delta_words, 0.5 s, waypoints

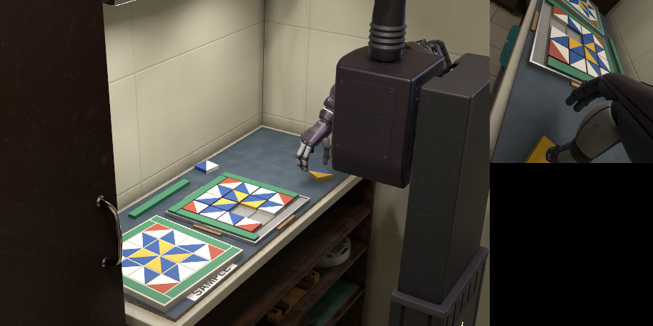R 196 871 1829, 1 100 0, -86 0 -51, 55, tips 13 5 105, 20 72 105, 5 74 106, -9 34 55, -18 33 50. Base. Camera 933, 0 43 90, 100 -1 0

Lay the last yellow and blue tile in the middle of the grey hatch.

R right 21 down 26 away 31 cw 5 tipleft 1 close 1t500500500i500500500r500500500l500500500 B500500500
